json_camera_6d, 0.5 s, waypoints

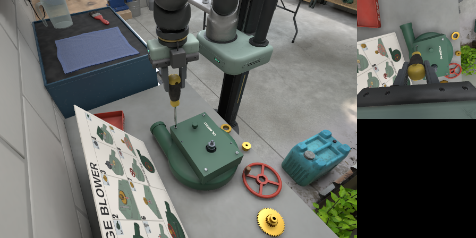R -11 -91 540, 1 68 73, 95 -24 21, 32. Camera 629, -2 -67 -74
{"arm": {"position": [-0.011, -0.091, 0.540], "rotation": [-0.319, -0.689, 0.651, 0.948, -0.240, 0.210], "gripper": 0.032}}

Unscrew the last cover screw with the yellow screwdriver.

{"arm": {"position": [-0.012, -0.089, 0.543], "rotation": [-0.828, -0.395, 0.399, 0.561, -0.613, 0.557], "gripper": 0.022}}
